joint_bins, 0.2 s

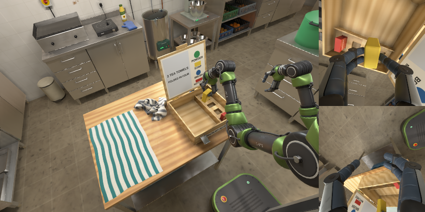R joints 9 -1 134 -9 -82 -165, 494 -303 206, 21 0 -98, -88 44 -19, 55, tips 0 -37 146, 12 36 147, -12 36 147. L joints -22 30 93 -24 -90 -149, 641 45 214, 0 1 -100, 96 29 0, 27, tips 0 22 145, 12 -23 146, -12 -23 147. Torso joints 692. Base. Camera 115 576 952, 61 -22 -76, -45 -88 -11

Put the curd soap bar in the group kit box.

128 128 128 128 128 128 113 128 128 128 128 128 128 128 128 128 120 131 114 140 143 115 25 128 128 128 128 128 128 128 128 128 128 128 128 128
